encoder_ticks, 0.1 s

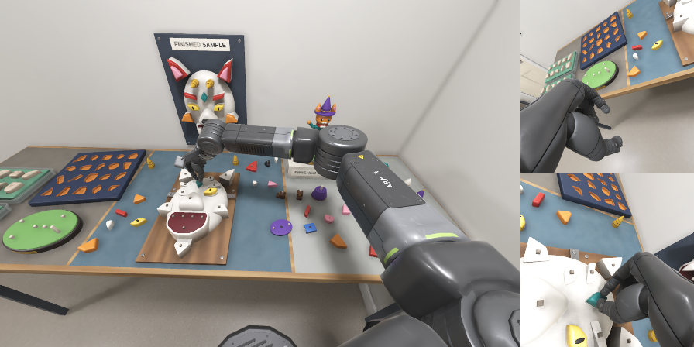R joints 89 18 -92 75 72 -52 27, 599 7 97, 0 0 -100, 81 58 0, 0, tips 15 37 124, 16 56 126, 7 44 75, -10 40 66, -21 39 60. L joints 86 118 -65 137 93 -67 23, 274 419 224, 0 0 -100, -100 0 0, 24, tips 15 -20 124, 15 -74 125, 6 -44 74, -10 -40 66, -21 -39 59. Torso joints 293. Base. Camera 90 -27 550, 69 -27 -68, -35 -94 2
3058,2256,1004,2897,2862,1453,2352,0,15,37,124,16,56,126,7,44,75,-10,40,66,-21,39,60,3024,3388,1314,3603,3106,1290,2306,24,15,-20,124,15,-74,125,6,-44,74,-10,-40,66,-21,-39,59,293,0,0,2048

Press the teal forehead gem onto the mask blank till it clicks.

3050,2255,1002,2894,2855,1460,2353,0,15,41,124,17,51,126,7,44,75,-10,40,66,-21,39,60,3024,3388,1313,3602,3105,1290,2306,24,15,-19,124,16,-74,125,6,-44,75,-10,-40,65,-21,-39,59,293,0,0,2048
